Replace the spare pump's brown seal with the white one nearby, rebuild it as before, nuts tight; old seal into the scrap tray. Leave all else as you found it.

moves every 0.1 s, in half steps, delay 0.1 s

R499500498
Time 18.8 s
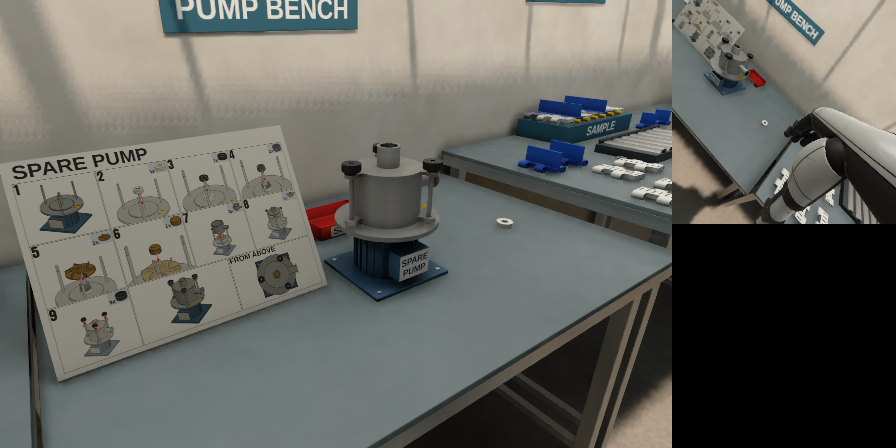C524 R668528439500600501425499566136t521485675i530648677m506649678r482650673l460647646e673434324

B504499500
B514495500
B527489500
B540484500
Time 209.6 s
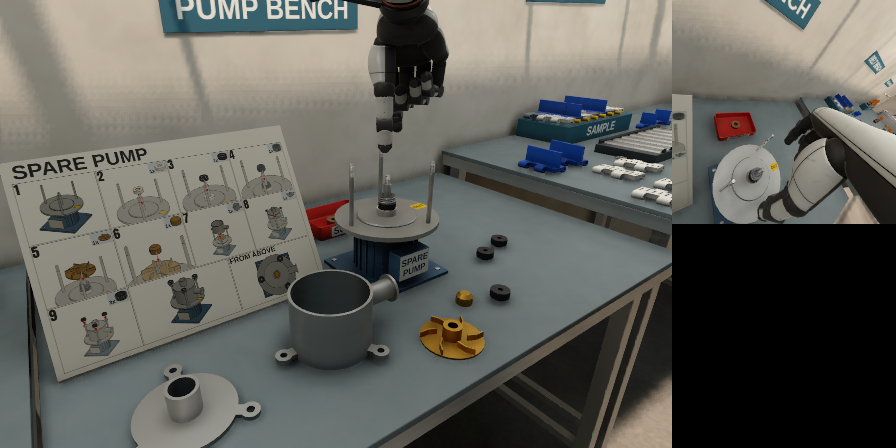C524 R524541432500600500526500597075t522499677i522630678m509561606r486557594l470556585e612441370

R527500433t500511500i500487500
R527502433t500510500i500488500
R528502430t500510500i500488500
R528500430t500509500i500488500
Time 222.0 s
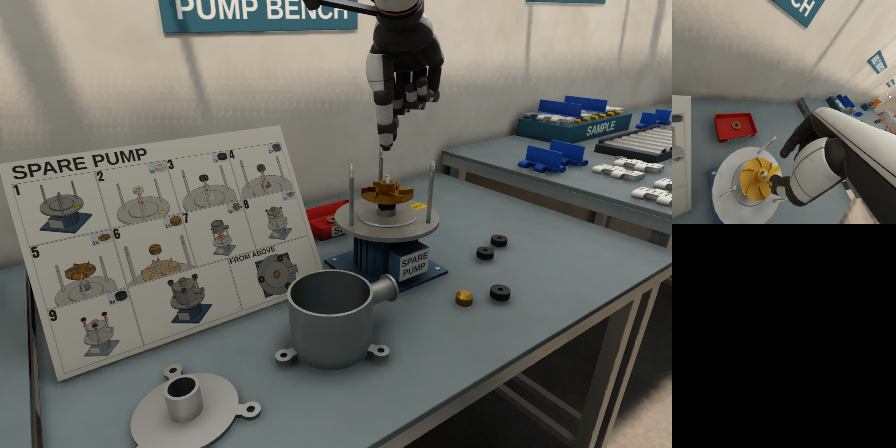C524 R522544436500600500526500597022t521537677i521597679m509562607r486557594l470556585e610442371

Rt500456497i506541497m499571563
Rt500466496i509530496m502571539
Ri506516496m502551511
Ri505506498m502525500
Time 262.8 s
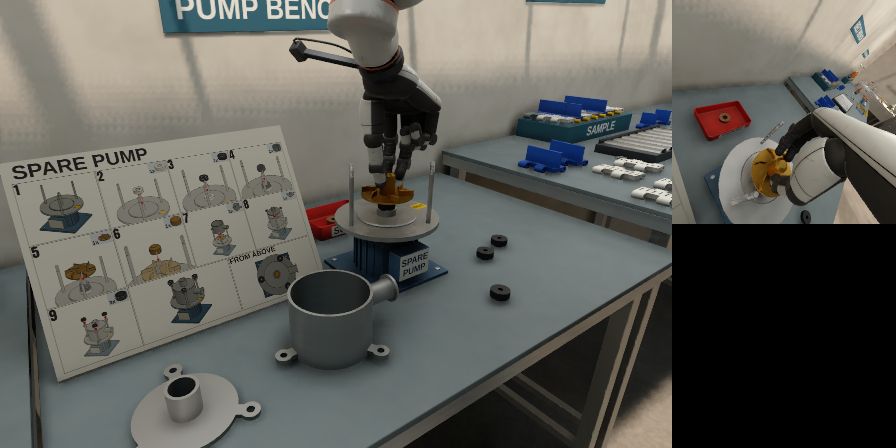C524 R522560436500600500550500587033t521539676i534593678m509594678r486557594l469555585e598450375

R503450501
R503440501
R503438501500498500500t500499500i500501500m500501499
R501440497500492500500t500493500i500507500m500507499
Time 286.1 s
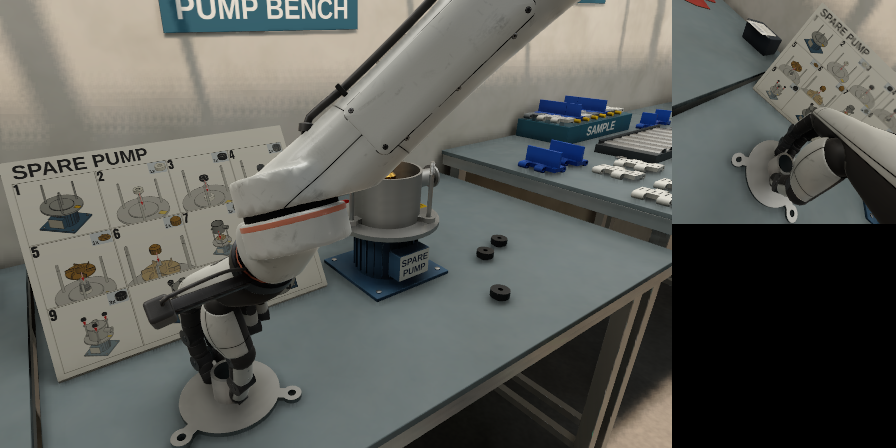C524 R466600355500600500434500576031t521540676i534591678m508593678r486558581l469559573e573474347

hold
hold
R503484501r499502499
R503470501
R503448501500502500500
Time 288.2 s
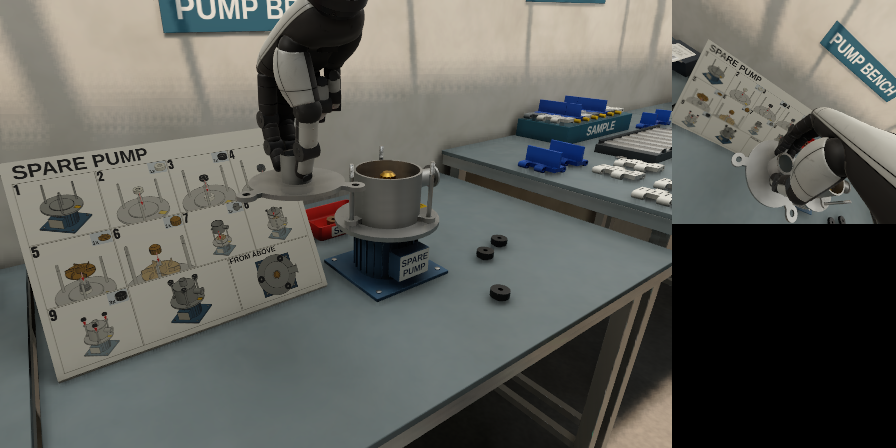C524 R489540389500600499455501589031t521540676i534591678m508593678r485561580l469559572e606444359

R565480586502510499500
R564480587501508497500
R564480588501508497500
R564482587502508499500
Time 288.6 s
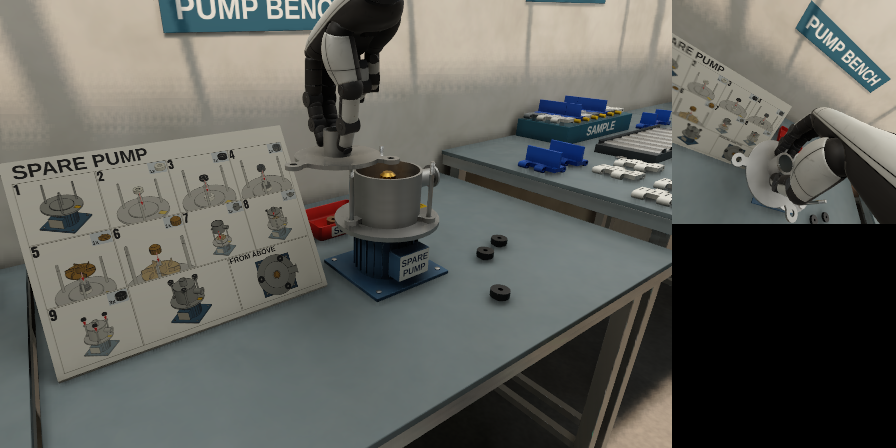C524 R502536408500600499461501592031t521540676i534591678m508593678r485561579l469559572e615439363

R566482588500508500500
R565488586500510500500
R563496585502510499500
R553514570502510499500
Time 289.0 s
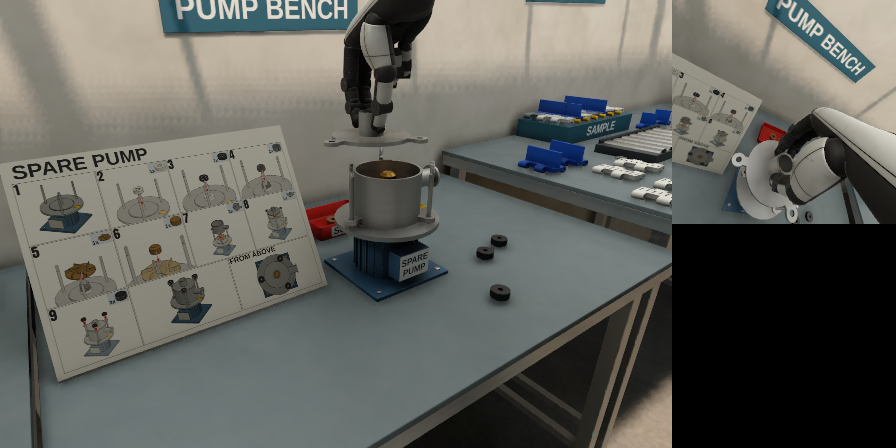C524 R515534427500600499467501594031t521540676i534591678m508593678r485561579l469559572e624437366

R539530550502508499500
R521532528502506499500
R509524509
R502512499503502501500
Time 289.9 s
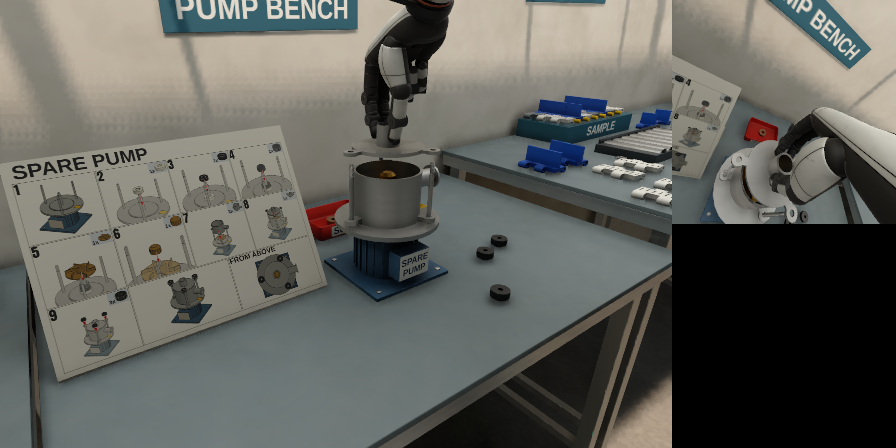C524 R522541436500600500472500596031t521540676i534591678m508593678r485561580l469559572e624437368

R504498498
hold
R503498501
hold
hold
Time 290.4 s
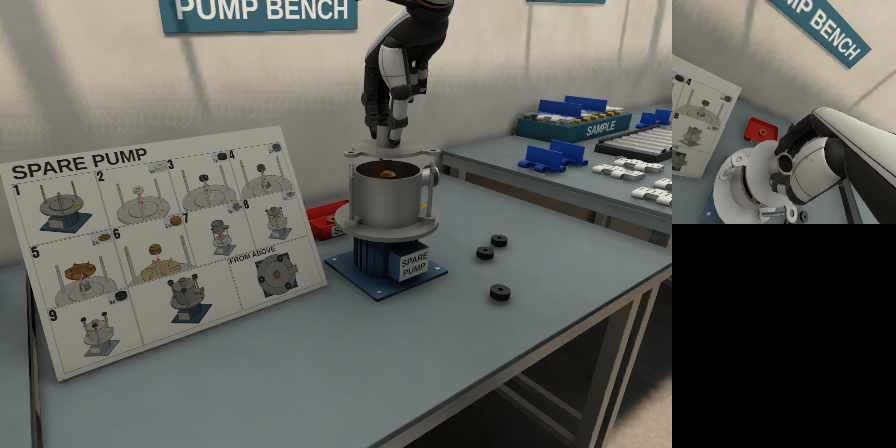C524 R522542436500600500472500596031t521540676i534591678m508593678r485561580l469559572e624437368

R504502498
R504508498
R502512499
R502512499t501524493
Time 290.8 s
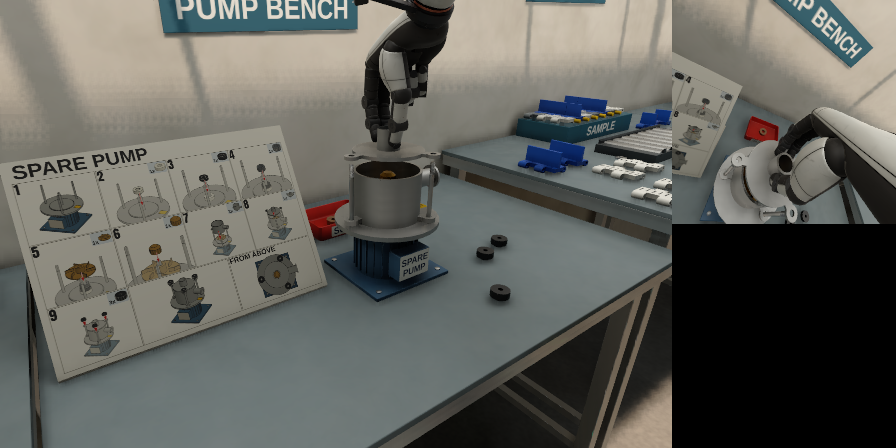C524 R522543436500600500472500596031t521540676i534591678m508593678r485561580l469559572e623437369

R502512499
R503510501
R503506501
hold
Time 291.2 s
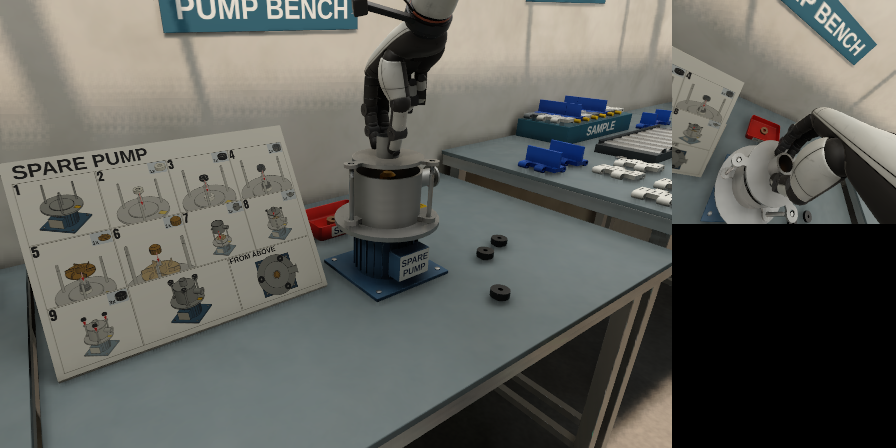C524 R522546436500600500473500596031t521540676i534591678m508593678r485561580l469559572e622438369

hold
hold
R504502498
R504508498
R502512499
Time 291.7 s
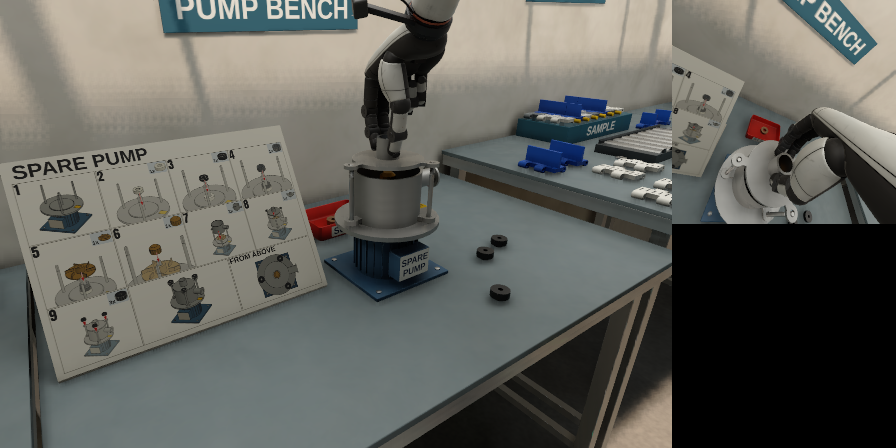C524 R522547436500600500473500596031t521540676i534591678m508593678r485561580l469559572e622438369

R503512501
R503512501
R503508501
R502502499
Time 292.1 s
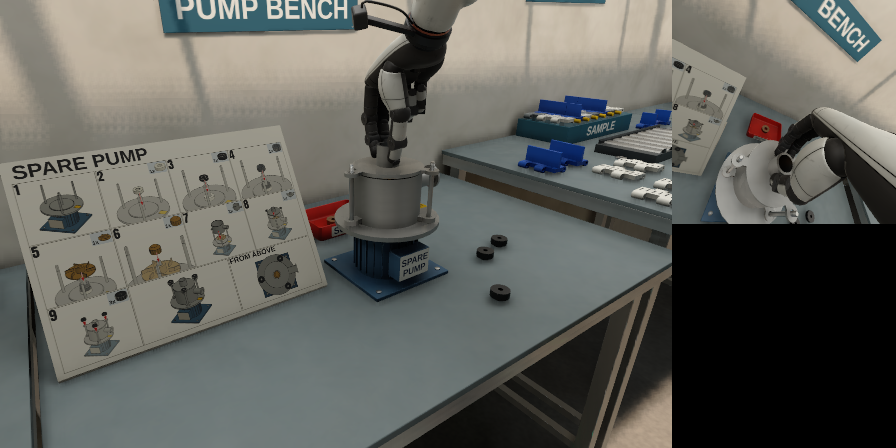C524 R522550436500600500473500596031t521540676i534591678m508593678r485561580l469559572e620438370

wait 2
Rt501512497i499494498m500494498
R502498499t500501500i500499500m500499500
Rt500499500i500501500m500501500
Rt500499500i500502500m500502500
Rt500499500i500502500m500502500
Rt500498500i500503500m500503500
Rt500493500i500507500m500507500r500498505l501498503
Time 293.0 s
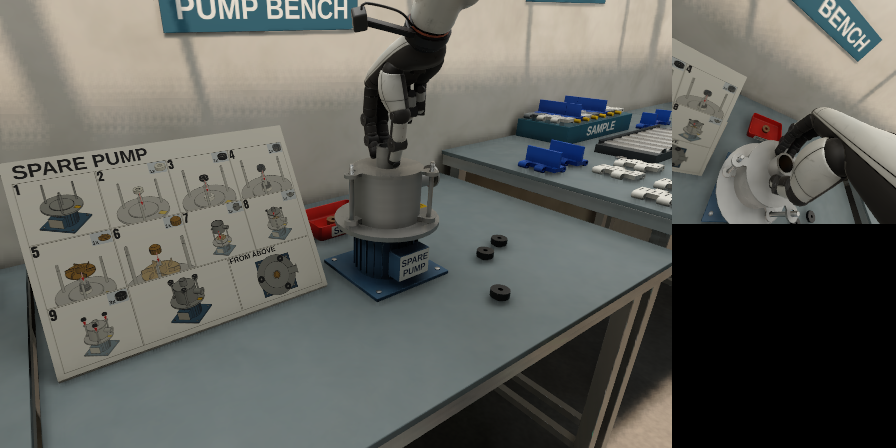C524 R522551436500600500472500596036t521538677i534594678m508596678r485561580l469559572e620438370

Rm500505500l501497505
Rt500496500r500497510l501497508
hold
Rr500500505l500500504
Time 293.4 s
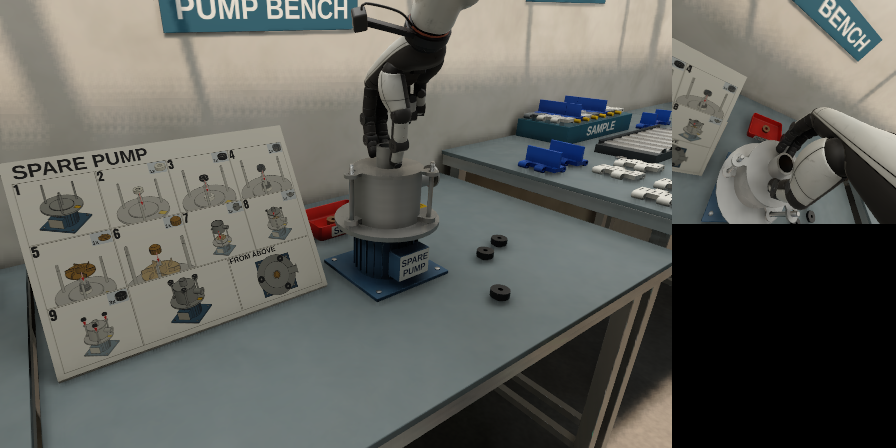C524 R522551436500600500472500596048t521531677i534600678m509601678r486558587l469556579e620438370

Rr500500503l501500502
Rr500500503l501500502
Rl501500502
Rr500499502l500500502
hold
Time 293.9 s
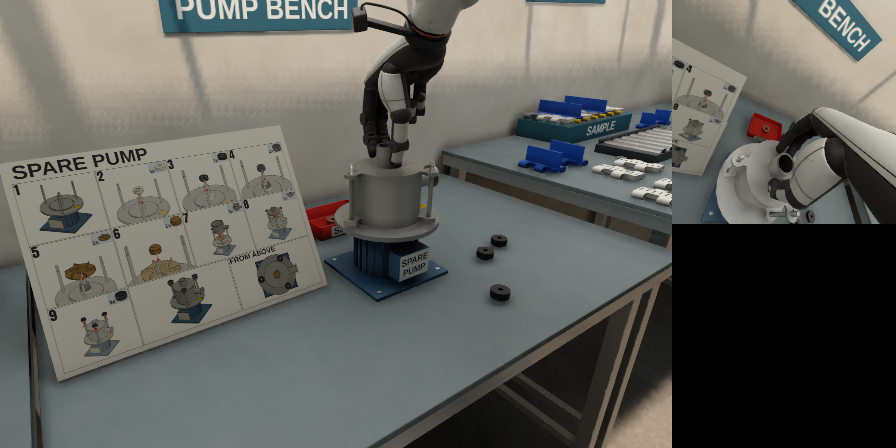C524 R522551436500600500472500596048t521531677i534601678m509601678r486557593l470556584e620438370

R504496500
R504488500
R503474501
R502452499
R505436497500504500500
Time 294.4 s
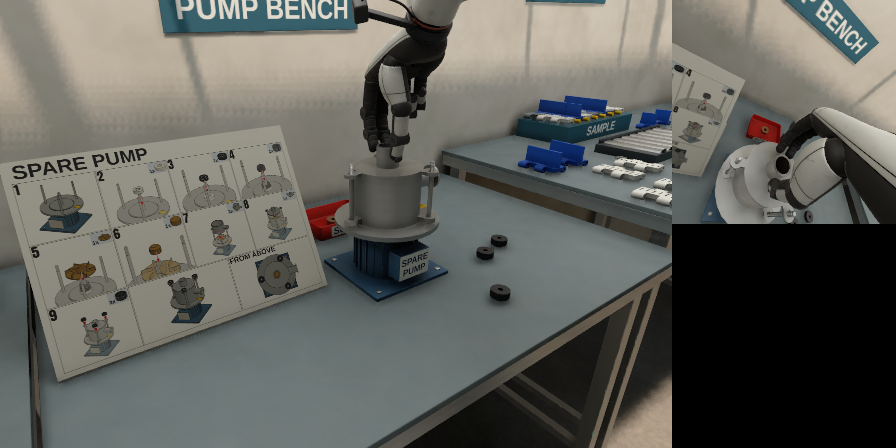C524 R522547436500600500473500596048t521532677i534601678m509601678r486557594l469556584e621438369

R523436488502512499500
R542448477500518500500
R566480462499520498500
R584510453499518498500
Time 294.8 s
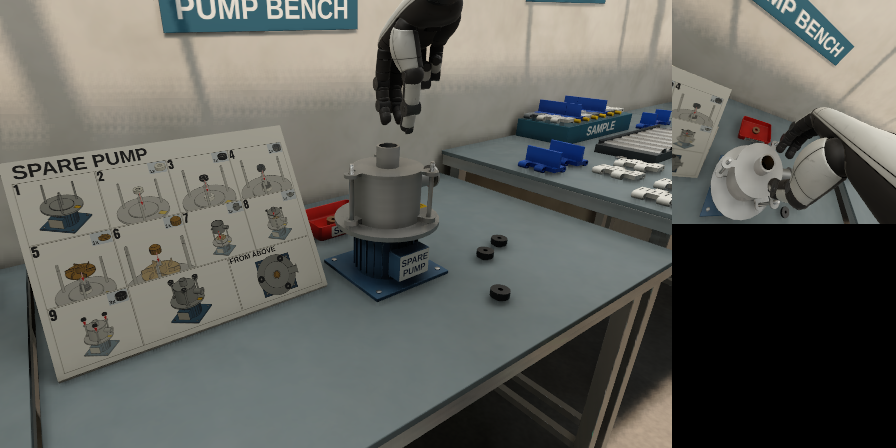C524 R528535433499600500482499598048t521532677i534601678m509601678r486557594l469556584e628436366

R592530447499518498500
R591534450499518498500
R589538451499516498500
R589542451499518498500
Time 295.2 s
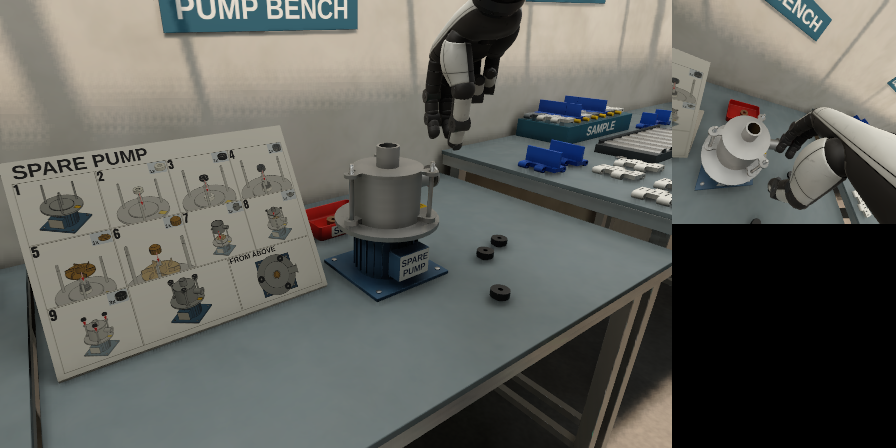C524 R546541422499600501495499600048t521532677i534601678m509601678r486557594l469556584e641433360

R582552454499518498500
R573566459498520496500
R562580467498522496500
R547592474499522498500
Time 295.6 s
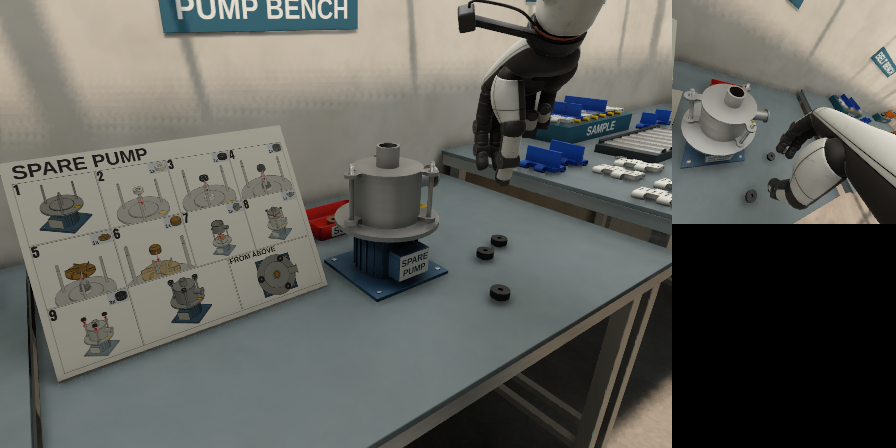C524 R563553413499600501509499600048t521532677i534601678m509601678r486557594l469556584e650433358

R530598485499520498500
R516602492499520498500
R507604496497520499500
R504598498498518501500
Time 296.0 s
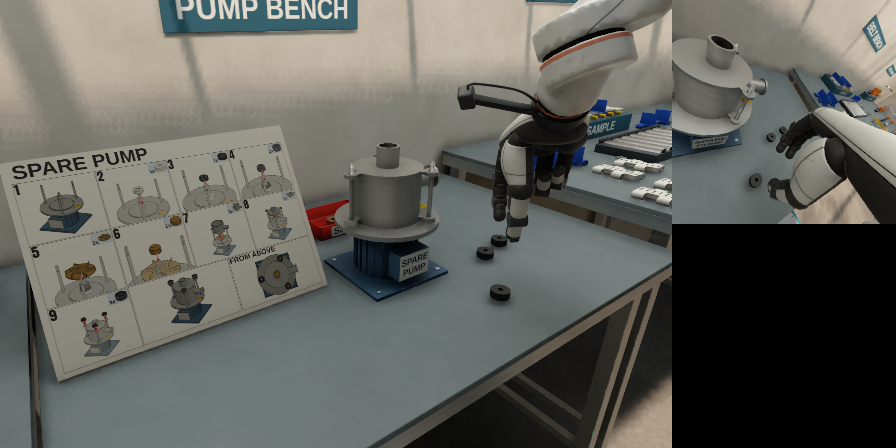C524 R568575410500600500525500597048t521532677i534601678m509601678r486557594l469556584e636434361

R503584501500514500500
R503566501500512500500
R502546499500508500500
R503526501500504500500
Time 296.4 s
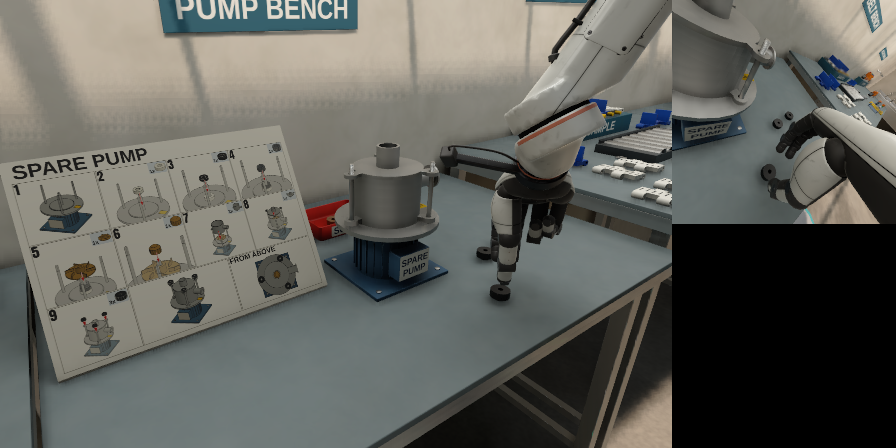C524 R568593409500600500535500594048t521532677i534601678m509601678r486557594l469556584e615440365

R501510502
hold
R502498499
R502498499
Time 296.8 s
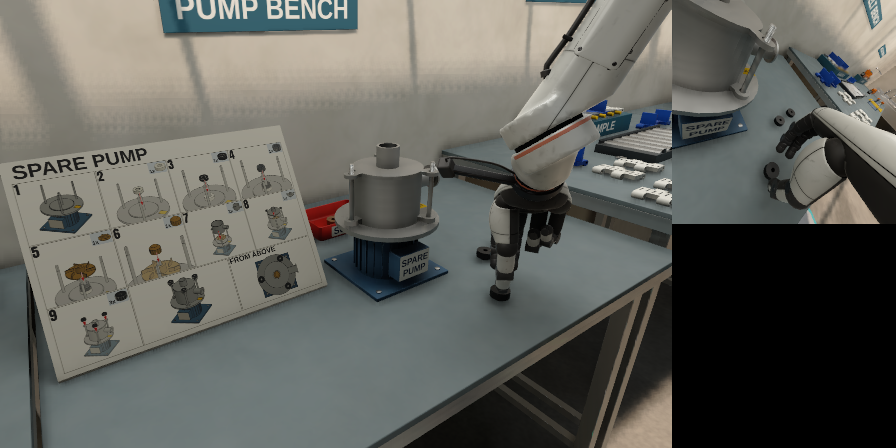C524 R568595410500600500536500593048t521532677i534601678m509601678r486557594l469556584e611441366

R502500499
R500506500
R499516498
R498528496500502500500
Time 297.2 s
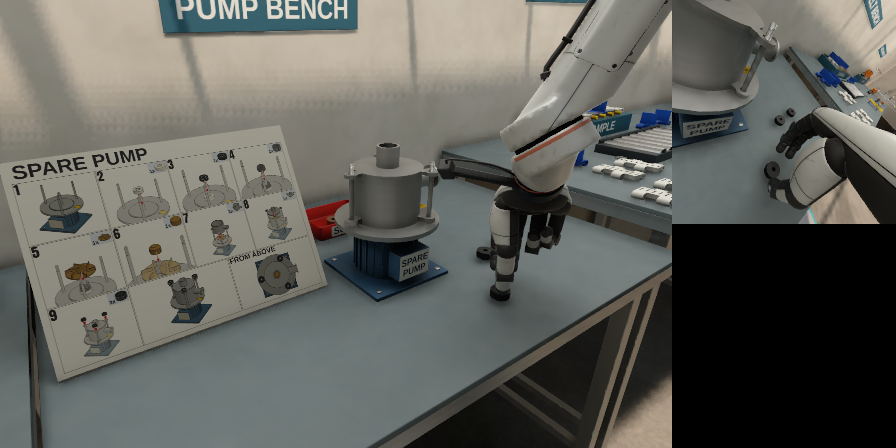C524 R568596409500600500536500593048t521532677i534601678m509601678r486557594l469556584e610442366

R501536497
R502532499
R502520499
R502508499
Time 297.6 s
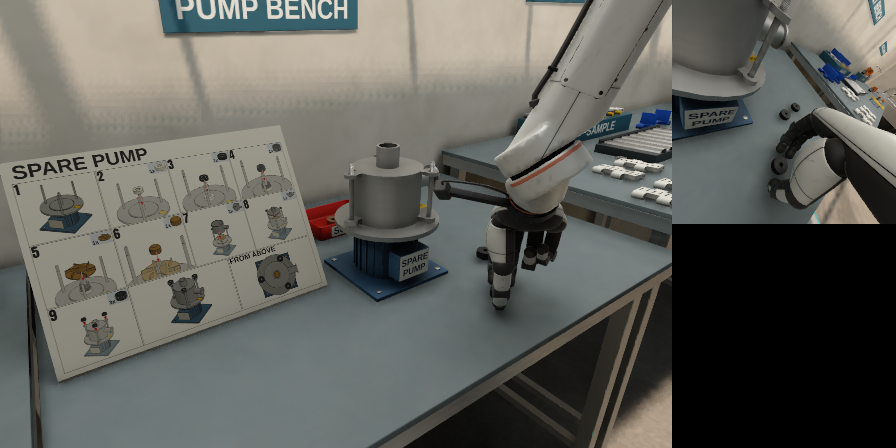C524 R568603409501600500537500593048t521532677i534601678m509601678r486557594l469556584e603445367

hold
Rt501500500
Rt501503500i500497500m500497500
Rt501508500i500492500m500492500
Rt500512500i500488500m500488500
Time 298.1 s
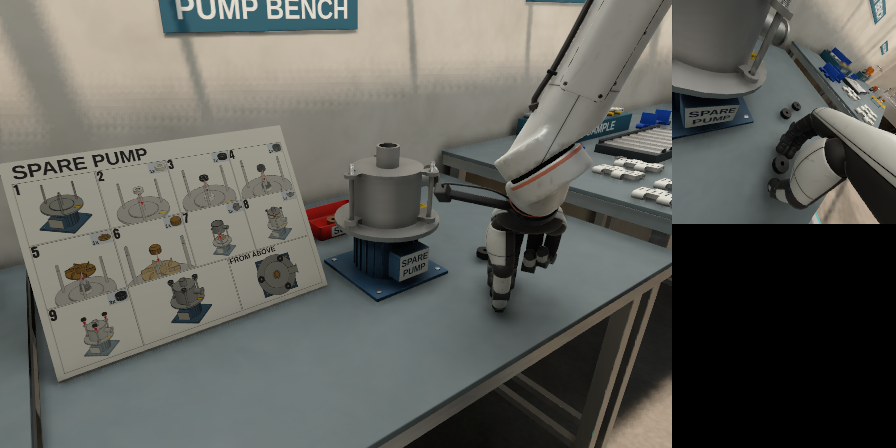C524 R568604409500600500537500593046t521533677i534599678m508600678r486557594l469556584e603446367

Rt500512500i500488500m500488500
Rt500511500i500493500m500489500
Rt500504500i500494500m500495500
Rt500503499i499498499m500499499
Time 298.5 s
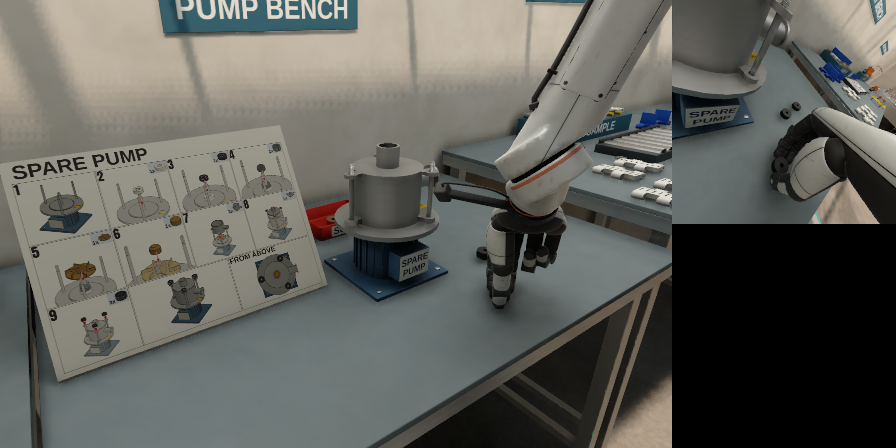C524 R568604409500600500537500593024t521542677i534588678m509588679r486557594l469556584e603446367

Rt501510496i499495498m500496497r500501497l501500498
Rt502518494i498492497m500493496r500500496l501501496
Rt502519494m500492496r500500496
Ri498491497m500491497r500500496l501501496
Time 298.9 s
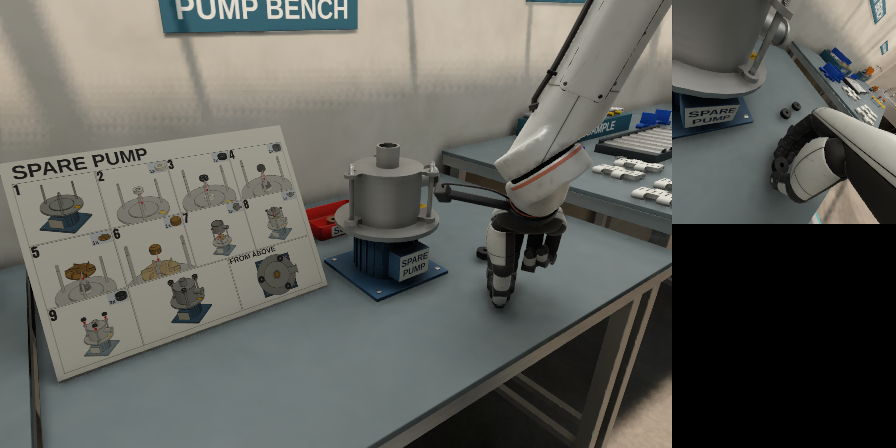C524 R568604409500600500537500593022t522544676i534587678m509587678r486557591l470556581e603446367

Ri498490497r500500496l501501497
Rr500501496l501501497
Rr500501496l500501497
hold
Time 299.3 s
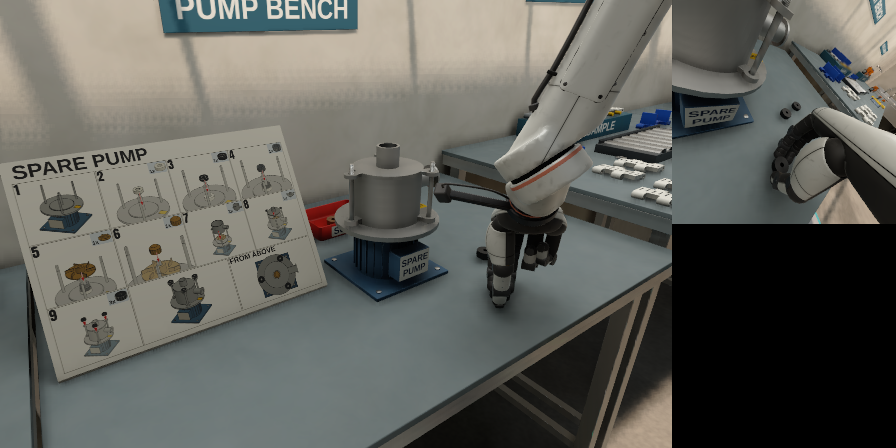C524 R568604409500600500537500593022t522544676i534587678m509587678r486557586l470558577e602446367

Rr500501496l500501497
hold
R501500502r499501497l500501497
hold
